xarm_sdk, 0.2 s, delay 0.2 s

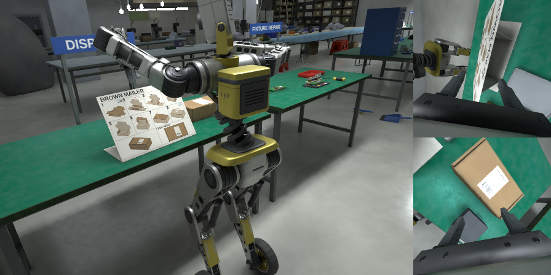R 445 -257 221, 34 5 -94, 87 -38 30, 80. L 444 227 312, -41 -6 -91, 90 12 -41, 73. Base. Camera -812 664 552, 77 -50 -40, -56 -82 -4
right.set_servo_cartesian([444.5, -257.1, 220.8, 162.4, -9.9, 69.4])
right.set_gripper_position(618)
left.set_servo_cartesian([443.7, 227.4, 311.6, -155.7, 0.2, 97.4])
left.set_gripper_position(568)
base.move(0.0, 0.0, 0.0)

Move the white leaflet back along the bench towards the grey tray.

right.set_servo_cartesian([444.3, -257.0, 220.9, 162.5, -9.9, 69.4])
left.set_servo_cartesian([435.4, 251.7, 367.6, -167.3, -0.1, 89.7])
left.set_gripper_position(615)
base.move(0.1, 0.1, 0.0)
